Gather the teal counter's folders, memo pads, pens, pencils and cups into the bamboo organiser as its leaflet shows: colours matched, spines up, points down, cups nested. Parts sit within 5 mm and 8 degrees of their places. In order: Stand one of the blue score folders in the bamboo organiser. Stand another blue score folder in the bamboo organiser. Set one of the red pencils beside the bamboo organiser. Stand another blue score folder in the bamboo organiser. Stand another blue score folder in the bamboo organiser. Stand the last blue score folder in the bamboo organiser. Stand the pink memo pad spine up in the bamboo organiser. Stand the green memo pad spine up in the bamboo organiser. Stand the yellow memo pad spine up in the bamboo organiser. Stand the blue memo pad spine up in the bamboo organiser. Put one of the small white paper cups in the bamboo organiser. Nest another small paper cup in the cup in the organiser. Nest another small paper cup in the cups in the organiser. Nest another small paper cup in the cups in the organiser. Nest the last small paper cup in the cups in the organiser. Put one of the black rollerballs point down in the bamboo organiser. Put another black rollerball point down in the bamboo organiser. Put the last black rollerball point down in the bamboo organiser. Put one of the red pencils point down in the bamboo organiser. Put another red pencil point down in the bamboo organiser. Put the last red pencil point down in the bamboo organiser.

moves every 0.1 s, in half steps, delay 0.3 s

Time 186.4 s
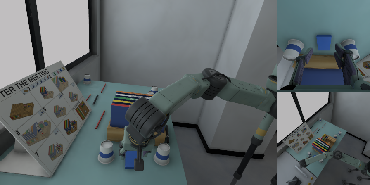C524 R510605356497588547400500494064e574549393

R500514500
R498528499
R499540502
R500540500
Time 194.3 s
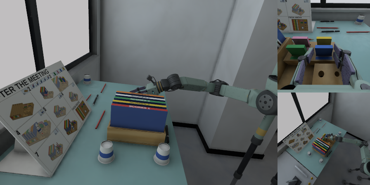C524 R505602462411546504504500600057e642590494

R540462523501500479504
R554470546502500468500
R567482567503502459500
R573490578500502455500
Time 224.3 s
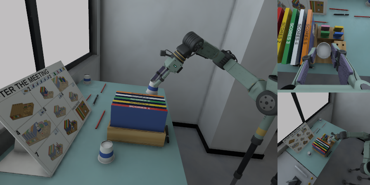C524 R531572440447585503500497600042e634543490

R497520501
hold
hold
hold
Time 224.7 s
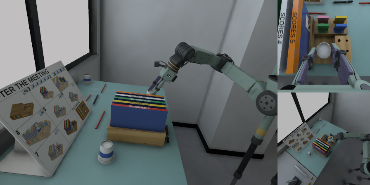C524 R530584441453588502504500600042e631548491

hold
R500510500
R500522500
R500530500
R500532500
R503540499
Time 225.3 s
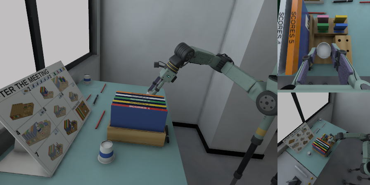C524 R530585441453588502504500600042e631548491

R502544501
R500538500
R498528499500500500514
R501516498
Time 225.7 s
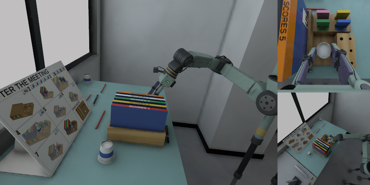C524 R530592441453588502504500600042e631552492

hold
hold
hold
hold
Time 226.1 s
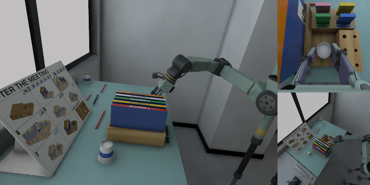C524 R530598441453588502504500600046e631555492

hold
hold
R499482502
R498464503499498502500
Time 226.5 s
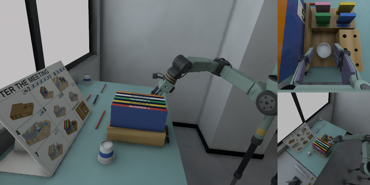C524 R530598441453588502504500600056e632555492

R494440506492496505500e508498503
R487422509486494510500
R478410498482490513500
R469408478482486513500
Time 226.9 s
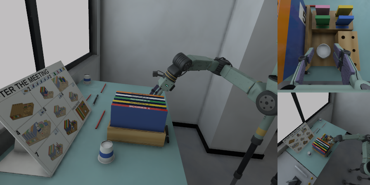C524 R530594442453588502504500600056e632553492

R460422451487484513500
R455440429491484513505
R456460413495482511500
R459472405497482508500
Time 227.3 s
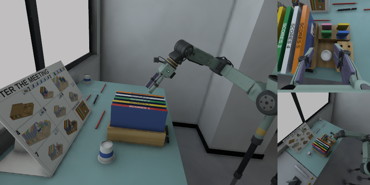C524 R526577441447584488496511599056e632553492

R463484402501482506500
R463492398501482506500
R464496401504484505500
R463498398504484505500
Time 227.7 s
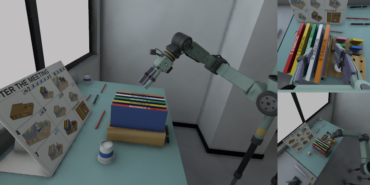C524 R517567424443579478483515597061e620550487

R463500398505484503500
R464502401505486503500
R461508401508486503500
R457516404509486501500
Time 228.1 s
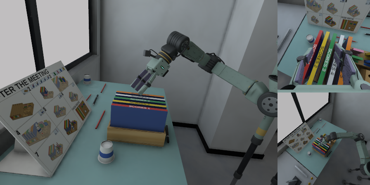C524 R509566402444578473470512595061e606547477

R455536414511488498500
R455556429510490495500
R458576447511492490500
R462588464511494490500
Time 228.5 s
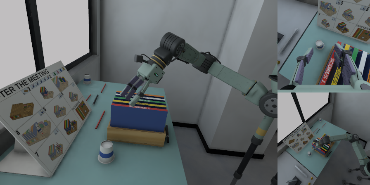C524 R501567381446579471460507592061e593545462

R466588476511496490500
R470582483508498491500
R478558490504500493500
R487540494505500496500
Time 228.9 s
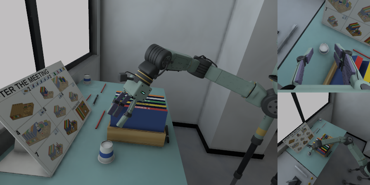C524 R492581369453585474455502589061e583548448

R493518496
hold
hold
hold
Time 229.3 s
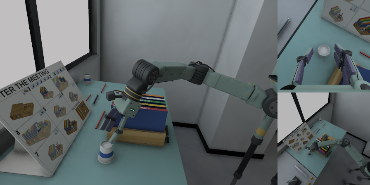C524 R487595366458588478454500589061e578553440

R501514503
R501530503
R499542502
R500544500
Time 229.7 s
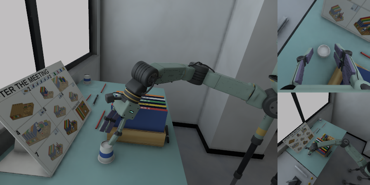C524 R487596366458588479454499589061e578553440

R500538500
R500528500
hold
R502504501
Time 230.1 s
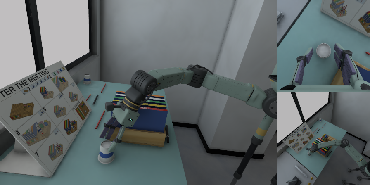C524 R487604366458588479454499589061e578557441

hold
R500500500498500499480
hold
hold
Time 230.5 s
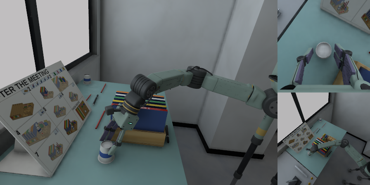C524 R487607366458588479454499589061e578559441

hold
hold
hold
hold
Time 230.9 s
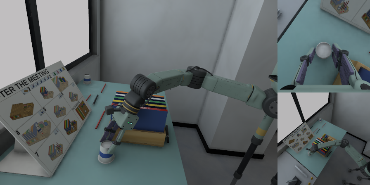C524 R487607366459588478454500589045e578559441

hold
hold
hold
hold
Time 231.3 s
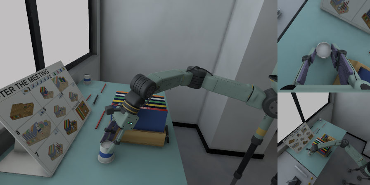C524 R487607366459588478454500589042e578559441

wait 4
R500482500
R502460501501502503500
R506432506498504506500
R511414512497506508500
R516398520495506508500e521464530
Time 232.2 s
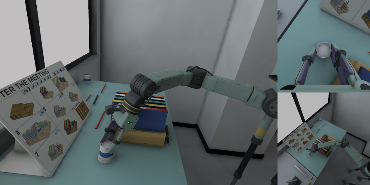C524 R487606366459588478454500589041e578558441

R520394525492504509500e526468538
R523396531489504510500e531464544
R526396538488504511500e535462546
R529404547487504509500
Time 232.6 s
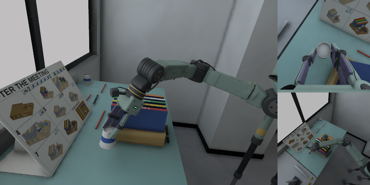C524 R489588368453585478457500590041e581551445

R533414559487506509500
R539440577490510505500
R542462591493512503500
R544482602498514499500
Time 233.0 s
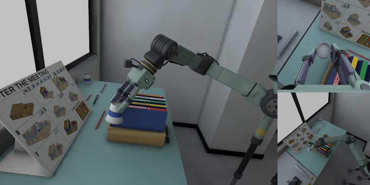C524 R494567376446580472460504591041e588544455

R543494606501514498500
R541500607504516498500
R538500608505516496500
R540500609508518495500
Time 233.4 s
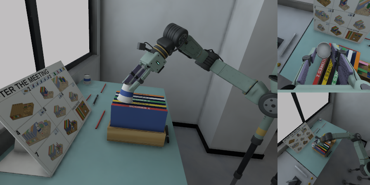C524 R503557394441576473467508594041e600542469

R541502610510518495500
R543514604509520494500
R547530597508520491500e559506533
R550558577506520487500e548516529
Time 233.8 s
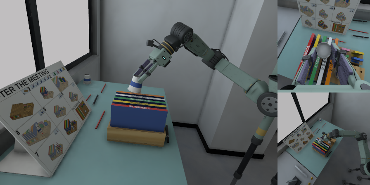C524 R511557417440578483479505598041e614541480

R550580556505520484500
R543590533504518483500
R534584517501512484500
R523564508499508487500
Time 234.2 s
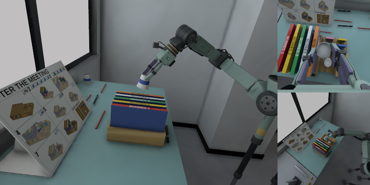C524 R521563437443582496493500600041e627542488

R517544504498506492500
R509520501
R503506499499500497500
hold
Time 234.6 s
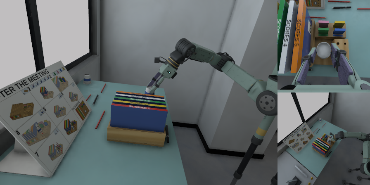C524 R529580442451587502503500600041e631547491

hold
R499510497
R500520496
R501530498
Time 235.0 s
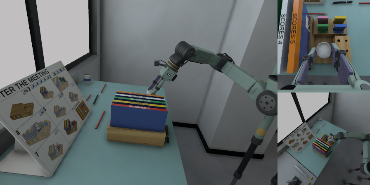C524 R530582442453588502504500600041e631547491

R500532500
R500538500
R501542498
R502540501
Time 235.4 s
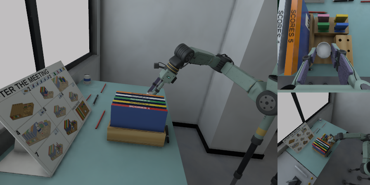C524 R530586441453588502504500600041e631549491

R500528500500500500515
R500516500
hold
hold
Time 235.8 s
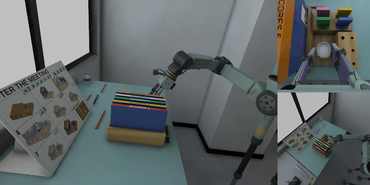C524 R530594441453588502504500600041e632553492

hold
hold
hold
hold
